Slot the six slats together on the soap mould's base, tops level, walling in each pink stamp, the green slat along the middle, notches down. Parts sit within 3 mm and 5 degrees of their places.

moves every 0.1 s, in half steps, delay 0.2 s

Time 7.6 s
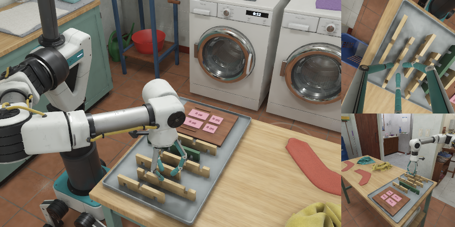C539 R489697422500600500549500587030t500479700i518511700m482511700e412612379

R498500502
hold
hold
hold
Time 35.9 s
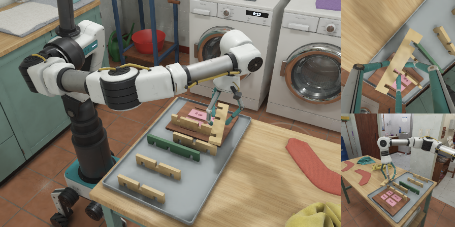C539 R534686471485599503403484517045t500466700i522515699m477515699e464619429

R484498434493380516500
R484496434491380514500
R482498436488380513500i499494500m502494499
R482498434488382511500
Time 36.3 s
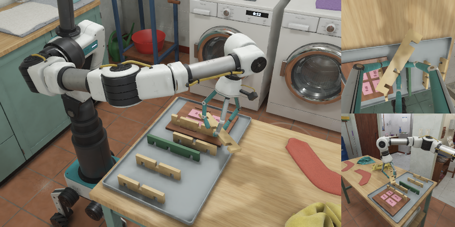C539 R531686458479597488416475453045t500466700i522515699m477515699e465618430

R480498435486382509500
R478496433483382508500
R476496434482380504500
R475496432484380501500
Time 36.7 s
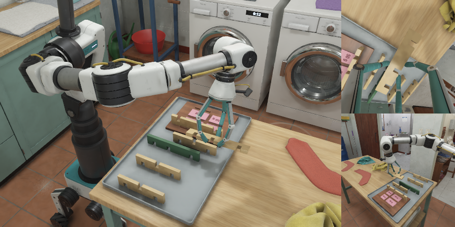C539 R529686446488594469466466412045t500466700i522514700m477515699e461614426

R473498430484380499500e391486409
R472498428485382495500
R472502428486384493500
R476518434488394492500
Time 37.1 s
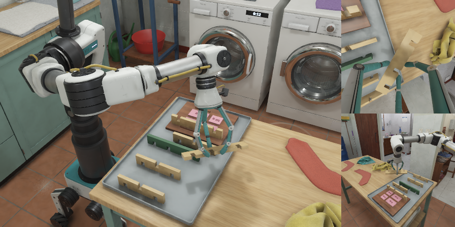C539 R527686433514591460529458414045t500466700i522514700m477515699e447610413

R479538441490408492500
R485560458492432493500
R490572473497456495500
R496568489
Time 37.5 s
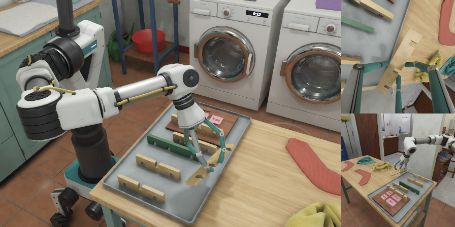C539 R524690422539587470569450447045t500466700i522514700m477515699e424614398

R498556498500490498500
R498534502
R499516504
hold
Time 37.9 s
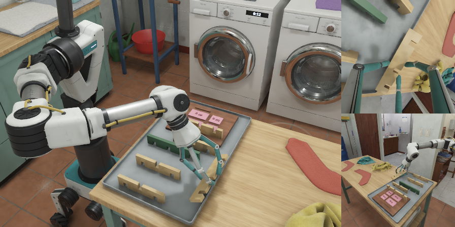C539 R524701420545586475575449458045t500466700i522514700m477515699e416622393

hold
hold
hold
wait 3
R500500502502500502500
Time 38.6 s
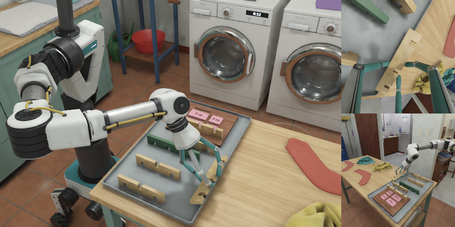C539 R524702420545586475575449458045t500466700i522514700m477515699e417623393

R502504502505500503500e502498502
R503510503e502504500
R501514504e502506500
R499516504i498495498m501494499
R498514502
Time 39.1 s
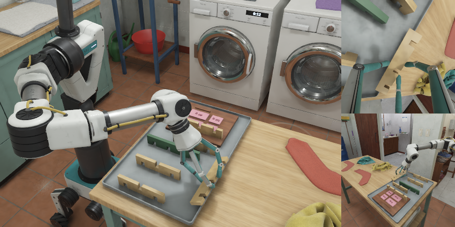C539 R525704420544587477575450457045t500466700i522514700m477515699e417623393

R498510502
R498506502
hold
Rt500506499i499496499m501496499
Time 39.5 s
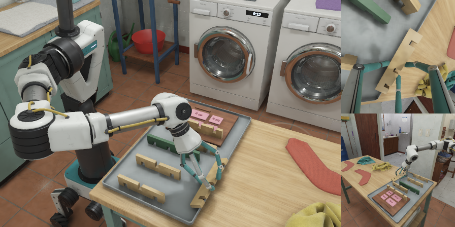C539 R524706420544587477575451457045t500466700i522514699m477514699e417624393

R501500504498500502500t500502500i500499500m500499500
R501500504499500504500t500499500i501500500m499500500
R501498504500500508500t500498500i501500500m499500500
R503498503502500510500t500499500i500499500m500499500
R502498502504500509500t500498500i501499500m499499500
